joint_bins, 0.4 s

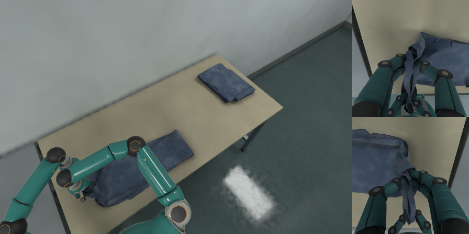R joints 138 34 -85 92 111 -86 -3, 441 64 138, 0 -3 -100, 2 100 -3, 2, tips 0 -14 144, 12 6 144, -12 5 146. L joints 119 46 -67 81 -83 98 -28, 564 59 135, 0 -6 -100, -1 -100 6, 2, tips 0 16 144, 12 -2 147, -12 -3 146. Torso joints 367. Base. Camera -5 -122 1195, 44 -35 -83, -59 -81 3

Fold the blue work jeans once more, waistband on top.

135 146 132 138 137 119 123 0 128 128 128 128 128 128 128 128 128 142 113 130 110 132 137 130 0 128 128 128 128 128 128 128 128 128 129 128 128 128
